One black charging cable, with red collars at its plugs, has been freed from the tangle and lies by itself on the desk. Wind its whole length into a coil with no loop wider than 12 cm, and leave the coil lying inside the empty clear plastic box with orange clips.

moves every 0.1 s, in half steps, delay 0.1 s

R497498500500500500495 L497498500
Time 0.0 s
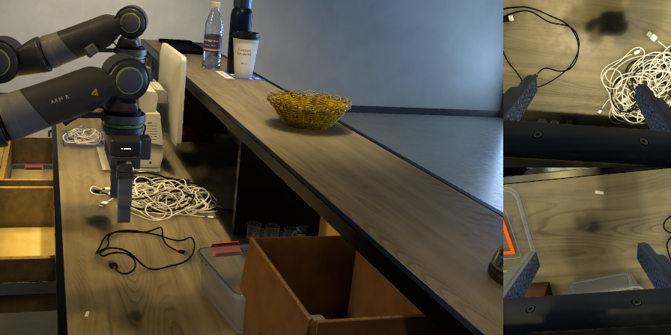C516 R453600521500600500473500596110e387566497 L438587629500600500473500596110e369558623

R500492513500490500500 L498496506497504497500
R506484531500474500484 L500490516494512492500
R513474560500450497500 L502482533489522485500
R518462588500426490472 L502472548484532479500
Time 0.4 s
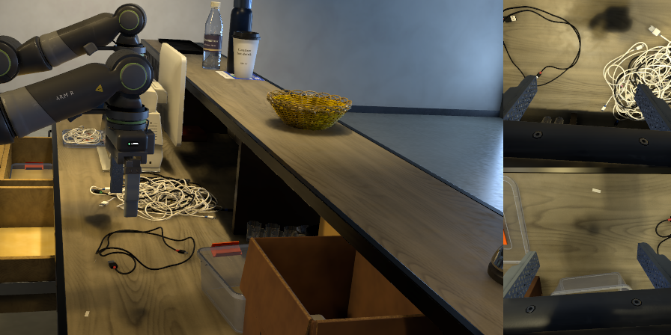C516 R455597527501600501453500588100e389565503 L438585632506600495482506598110e367558628

R521454603499412489500 L499460554483540473500
R523452607498406490484 L494452552483546470500
R524452606497406495500 L487444544484548469500
R524452603497406500488 L483438536487548469500
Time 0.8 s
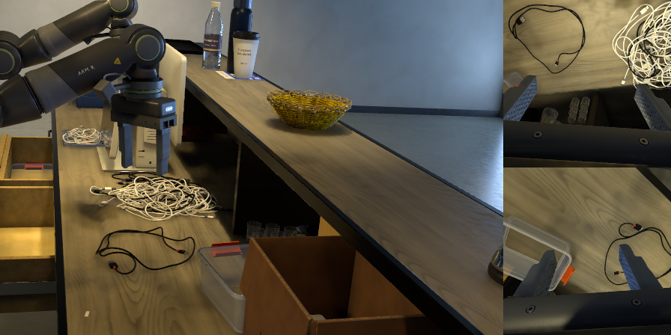C516 R461587551507600502407505537070e395560522 L438575644522595478519518597110e361557647

R525452601495406506500 L477436528490548468500
R525454601492406509489 L472432521491548470500
R525452604495404506500 L466428516493548471500
R525452604499404502488 L457428511494550469500
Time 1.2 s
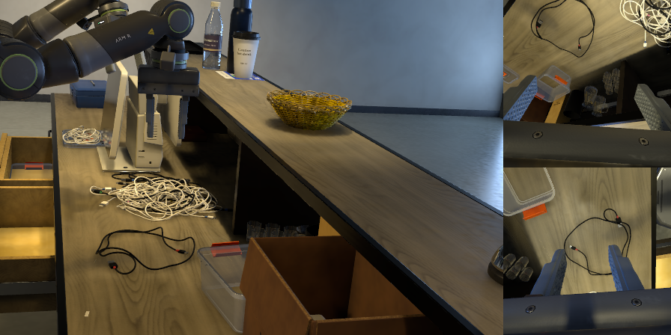C516 R467577575500600500406500466047e406543539 L432561649532586461557515581110e353553664

R522456593500412500500 L453434503495546472500
R517460579503426500500 L456442497495538478500
R518464569503434500495 L461448494497534482500
R514472556503444497500 L470458493499526486500
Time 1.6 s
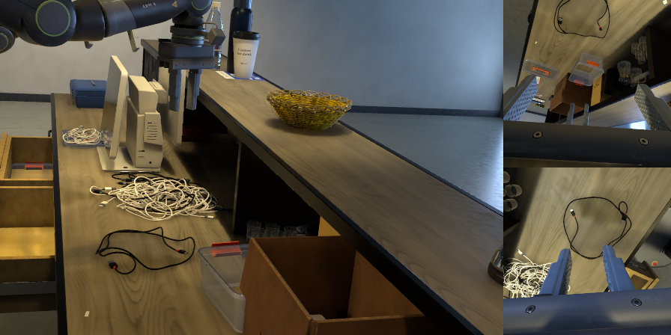C516 R472569595499600499442499418030e413521551 L423548650534579448581504559110e344547677

R510478542505456494500 L477470494499520489500
R505488519505476497500 L485484493498512493500
hold
R495496493501500498500 L498498496
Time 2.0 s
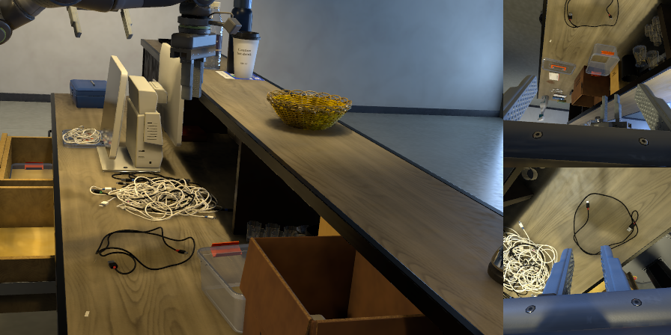C516 R475566601502600501461502408030e415511555 L420544650533576445586500551110e342544680

hold
hold
hold
hold
L495496496
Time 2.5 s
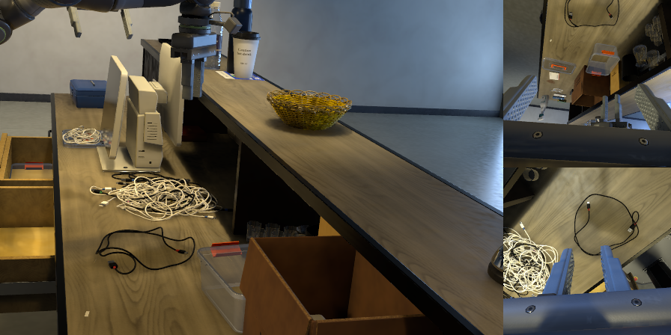C516 R475566601502600501460502408030e415511555 L420544650533576444586500551110e342544680

hold
hold
hold
R494500492 L498500496
R492506494e502500501 L497506497e507508495
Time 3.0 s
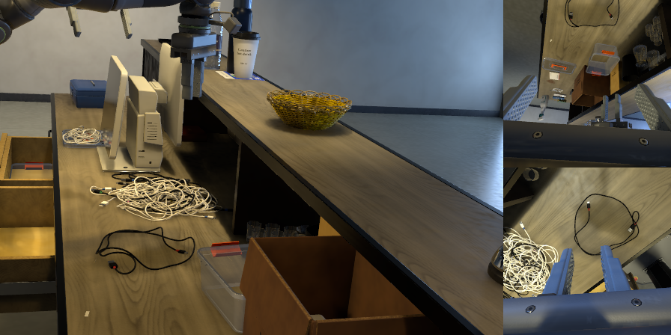C516 R475566601502600501460502408030e415511555 L419543650533576444586500551110e342544680

R492514494e502510501 L497516497e507518498
R492524494e503516503 L497524497e507526498
R494530492e503520503 L498530496e508534496
R494536492e503526503 L500538497e507540495
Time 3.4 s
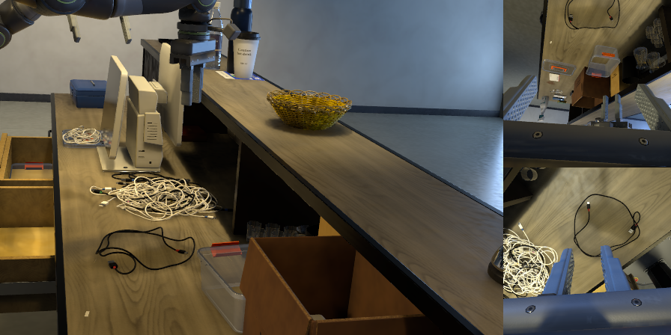C516 R475571601502600501460502408030e415517555 L419548650533576444586500551110e342550680

R492544494e503528503 L498546496e505544494
R494550495e502526504 L497548497e504546493
R492546494e502526504 L497546497e504546495
R492538494e503528503 L498540499e507542495
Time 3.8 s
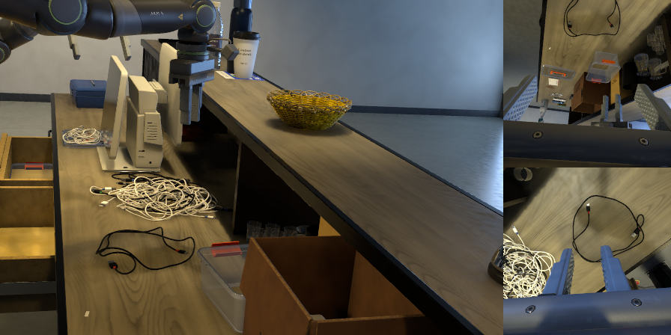C516 R475582601502600501460502408030e415526555 L419559650533576444586500551110e341560680

R492532494e503528503 L500534497e508538496
R492534494e503526503 L498534496e508538496
R494536492e503526503 L498534496e507538498
R492538494e503528503 L497538497e505540497
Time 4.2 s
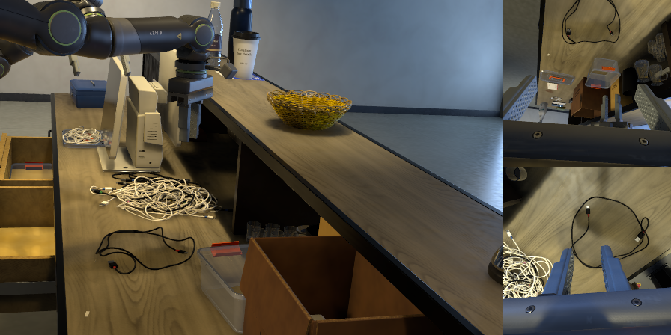C516 R475590601502600501460502408030e415535555 L419568649533576444586500551110e341569680

R494536495e503528503 L497536497e507540498
R494536495e503530503 L498538499e507542498
R494538492e503532503 L498540499e507544498
R494542492e502532501 L498542496e505544497
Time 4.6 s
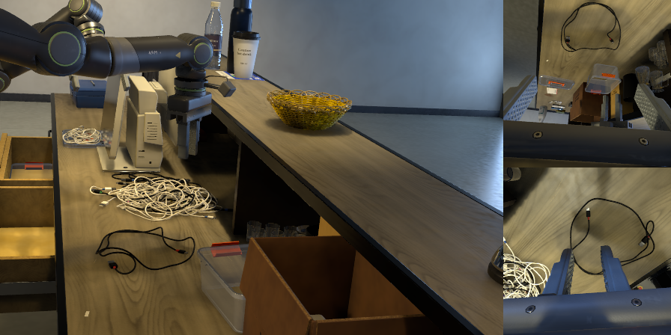C516 R475599601502600501460502408030e415545555 L419577650533576444586500551110e341578680

R492538494e502530501 L498538496e505542497
R492538494e503528503 L497538497e505540497
R494536495e503528503 L497536497e507540498
R494538495e503530503 L498540499e507544495
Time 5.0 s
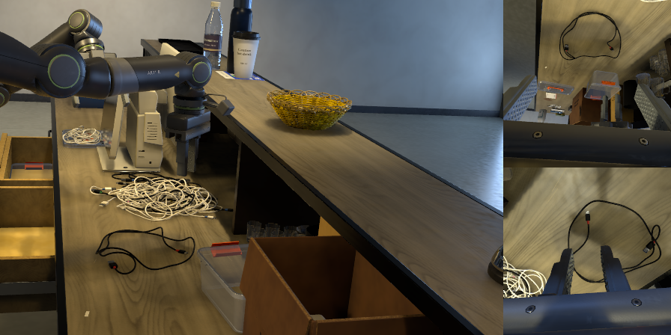C516 R475609601502600501460502408030e415554555 L419586649533576444586500551110e341587680

R494538495e502532501 L500540497e507544495
R495542493e502532501 L498542496e507544495
R494542492e502532501 L498542496e505544497
R492538494e502532501 L497540497e505542497
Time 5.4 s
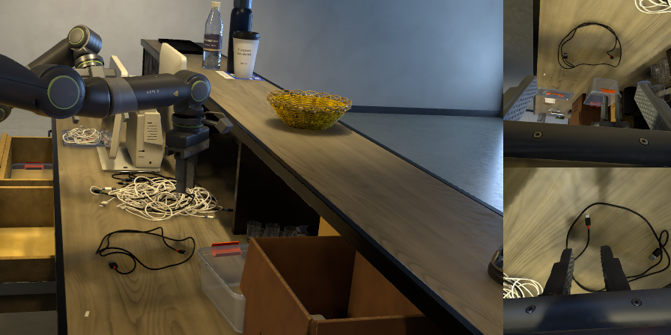C516 R475619601502600501460502408030e415563555 L419596649533576444586500551110e341597680

R494538495e502530501 L498538499e505540497
R494536495e502530501 L498536499e507540498
R494536495e502532501 L498536499e507540498
R494534495e502534501 L497534497e507540498
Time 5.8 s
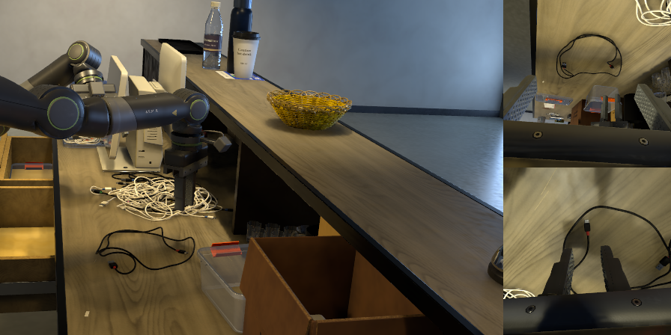C516 R475627601502600501460502408030e415572555 L419605650533576444586500551110e342606680

R494528495e502532501 L498528496e508536499
R495518493e502518501 L498518496e508526499
R495508493 L497510497
hold
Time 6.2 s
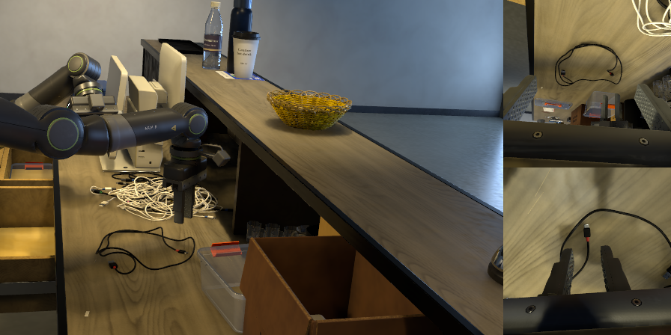C516 R475633601502600501460502408030e415578555 L419611649533576445586500551110e342612680

hold
R492500494
L500500497
hold
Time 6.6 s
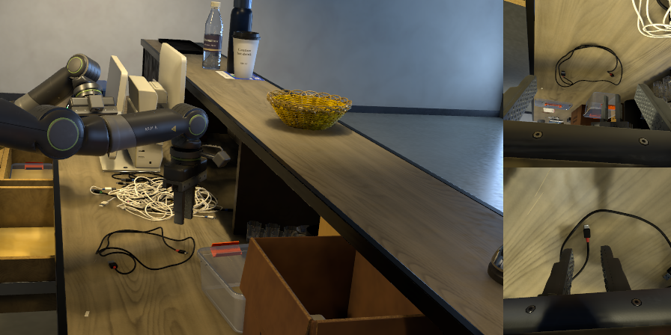C516 R475633601502600501460502408030e415578555 L419611649533576445586500551110e342612680

R493504496500500497492
R484520500494502492500
R480538502490502490500
R482550503495502493500
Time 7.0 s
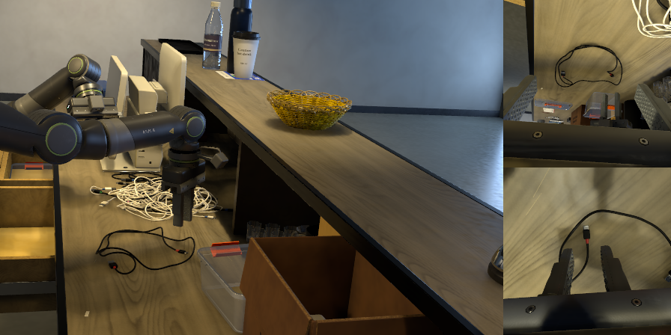C516 R473637602506600498460501409023e412583556 L419611649533576444586500551110e342612680

R489554501503502497500
R497550495507500501500
R505536491512500502500
R508518491513500503500
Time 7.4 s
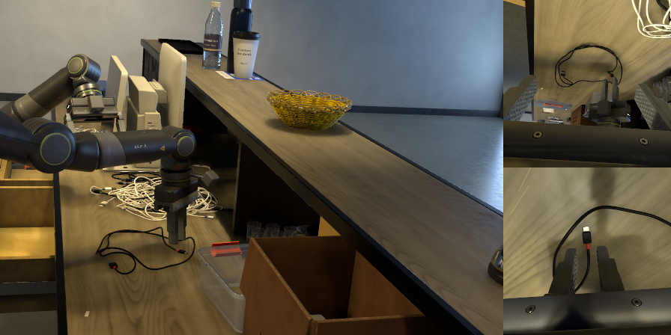C516 R473648602507600500459503409022e412585556 L419611649533576444586500551110e342612680

R506506492512500502500
R501498493507500501500
hold
R494496495
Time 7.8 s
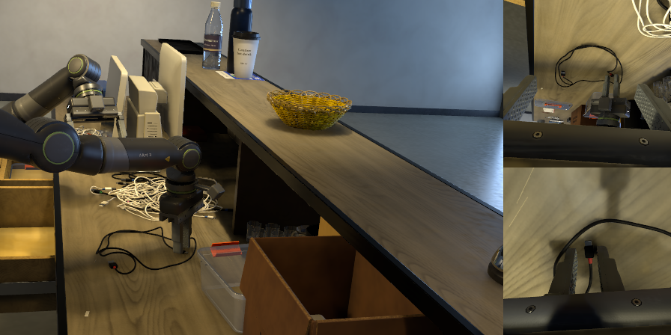C516 R475650602505600507459508409022e413584554 L419611649533576444586500551110e342612680

hold
hold
hold
R492498494
R492502494
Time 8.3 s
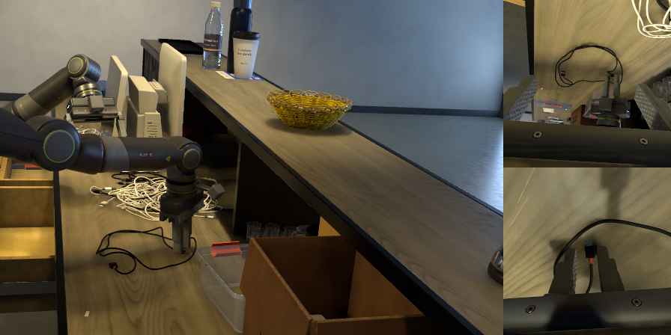C516 R475650602505600507459509409022e413583554 L419611649533576444586500551110e342612680

R492504494
R492504494
R492506494
R491508492
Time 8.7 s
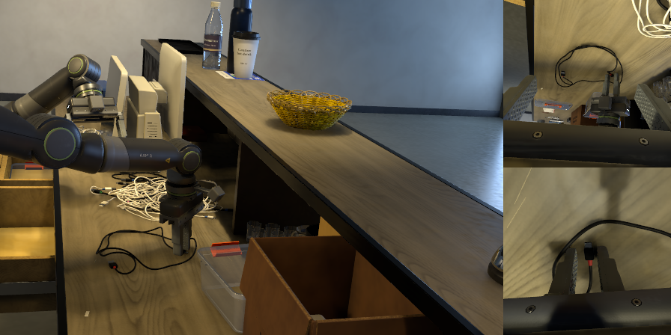C516 R475651602505600507459509409022e414581555 L419611649533576444586500551110e342612680

R492498494
hold
hold
hold
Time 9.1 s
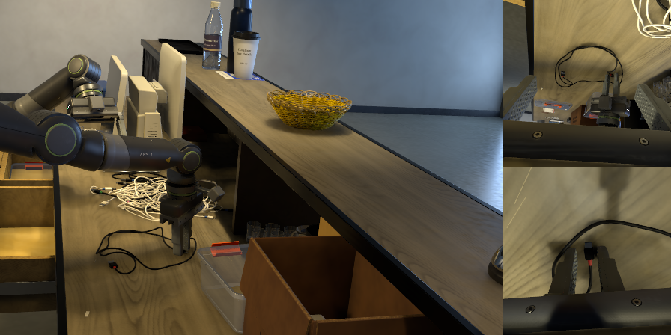C516 R475651602505600507459508409022e414581555 L419611649533576444586500551110e342612680

hold
hold
R492496494500500500478
R492494494
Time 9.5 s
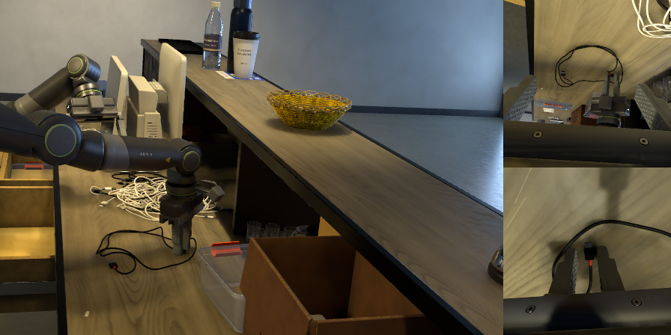C516 R475651602505600507459508409022e414581555 L419611649533576444586500551110e342612680

hold
hold
hold
hold
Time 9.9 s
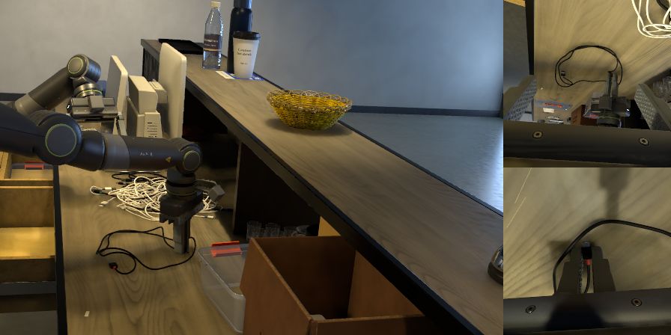C516 R475651602505600507459508409009e414581555 L419611649533576444586500551110e342612680

hold
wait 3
R489496488502520501500
R484496484502544504500
R479498478501570506500
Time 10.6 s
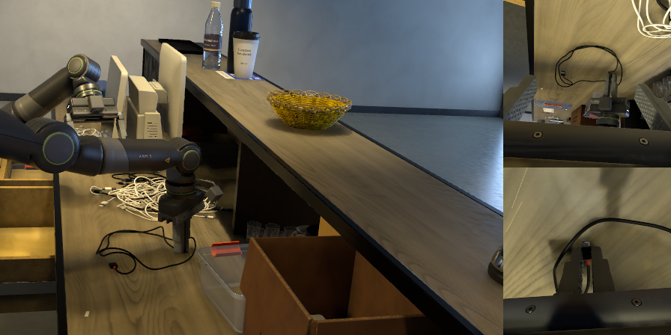C516 R474651601505600507444508417009e412588553 L419611649533576444586500551110e342612680

R478496474501590506500
R474498476499598507500
R477498478499600507500
R476498482499600507500
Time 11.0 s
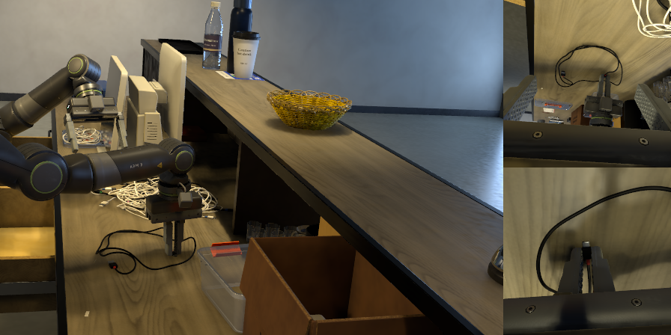C516 R469651597503600504403504475009e408598550 L419611649533576444586500551110e342612680

R473500486499600507500
R473498488499600504500
R473498488497600503500
R475498490497600503500
